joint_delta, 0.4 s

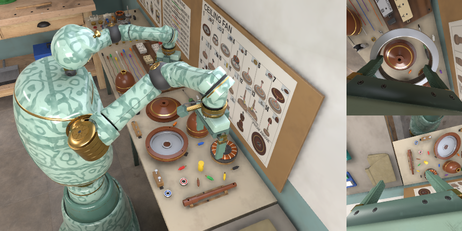R joints 118 -20 68 95 1 154 30, 400 -415 435, 0 0 -100, 0 100 0, 110. L joints 92 42 -77 90 127 -122 -41, 536 242 206, 0 0 -100, 77 -64 0, 108. Torso joints 316. Base. Camera 79 -914 1103, 27 66 -70, 92 -39 -1

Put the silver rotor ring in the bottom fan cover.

R500501500500501499499500 L491489505521497497467502
